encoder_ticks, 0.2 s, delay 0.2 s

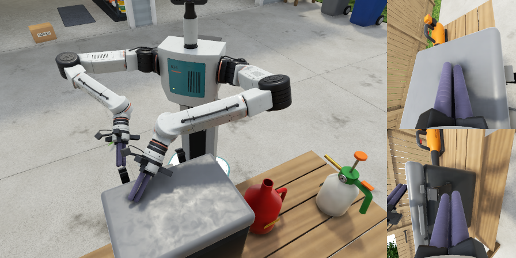R joints 99 60 72 132 14 58 90, 624 -113 287, 79 33 -52, 9 -90 -43, 9. L joints 112 33 69 98 39 56 28, 798 51 376, 81 -19 -55, -47 -78 -42, 8. Torso joints 761. Camera 1172 374 1056, -71 -23 -66, -30 95 -1
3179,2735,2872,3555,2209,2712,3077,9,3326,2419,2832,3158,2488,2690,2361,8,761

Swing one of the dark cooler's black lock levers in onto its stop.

3179,2719,2875,3542,2213,2713,3079,0,3320,2416,2828,3153,2495,2688,2357,0,761
